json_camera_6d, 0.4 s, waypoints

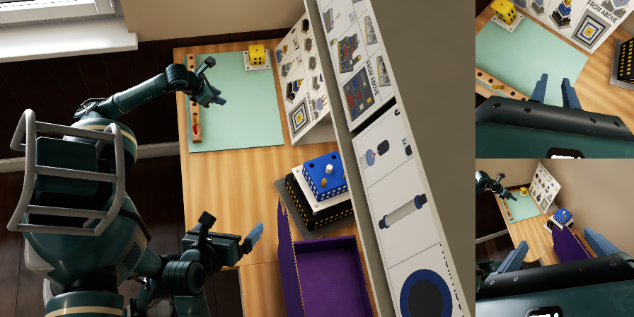R -11 143 1201, 42 -34 84, 90 5 -42, 110. L -58 -193 1786, 55 19 81, 43 77 -47, 28. Base. Camera 1623, -1 -51 -86
{"right": {"position": [-0.011, 0.143, 1.201], "rotation": [-0.102, -0.937, -0.333, 0.904, 0.053, -0.424], "gripper": 0.110}, "left": {"position": [-0.058, -0.193, 1.786], "rotation": [0.716, -0.609, -0.340, 0.431, 0.770, -0.471], "gripper": 0.028}, "base": [0.000, 0.000, 0.000]}

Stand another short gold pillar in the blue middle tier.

{"right": {"position": [-0.011, 0.143, 1.201], "rotation": [-0.102, -0.938, -0.332, 0.904, 0.053, -0.425], "gripper": 0.110}, "left": {"position": [-0.176, -0.250, 1.888], "rotation": [0.624, -0.740, -0.252, 0.625, 0.666, -0.406], "gripper": 0.028}, "base": [0.000, 0.000, 0.000]}
